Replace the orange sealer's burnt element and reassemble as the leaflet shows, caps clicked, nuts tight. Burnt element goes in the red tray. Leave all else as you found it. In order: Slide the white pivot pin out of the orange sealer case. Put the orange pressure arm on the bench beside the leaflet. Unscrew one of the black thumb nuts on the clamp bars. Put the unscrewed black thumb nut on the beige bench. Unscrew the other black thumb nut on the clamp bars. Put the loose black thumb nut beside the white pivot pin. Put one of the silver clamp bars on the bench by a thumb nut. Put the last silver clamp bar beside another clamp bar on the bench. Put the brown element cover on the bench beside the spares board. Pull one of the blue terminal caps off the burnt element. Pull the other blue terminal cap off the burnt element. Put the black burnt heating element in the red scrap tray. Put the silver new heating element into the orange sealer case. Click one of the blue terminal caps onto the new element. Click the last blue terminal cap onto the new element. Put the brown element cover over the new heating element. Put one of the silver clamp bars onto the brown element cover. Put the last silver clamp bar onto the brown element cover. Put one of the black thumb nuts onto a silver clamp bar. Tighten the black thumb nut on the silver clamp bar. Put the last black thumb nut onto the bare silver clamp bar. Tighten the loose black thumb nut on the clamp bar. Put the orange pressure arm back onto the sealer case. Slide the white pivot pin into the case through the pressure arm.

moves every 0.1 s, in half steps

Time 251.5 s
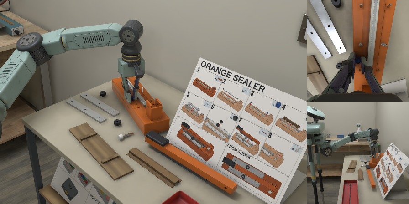C532 R481676544500600500591500541014e395639557

R504482498
R513466489
R533464471
R552474455
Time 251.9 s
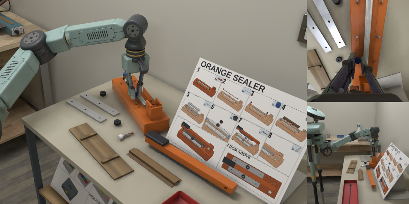C532 R486670540500600500591500541014e399636554

R556482453
R548488457
R533498471
R519508484
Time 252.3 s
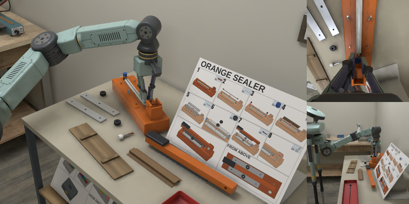C532 R496668532500600500591500541014e410634548

R507510493
hold
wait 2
R502502500
R502506500
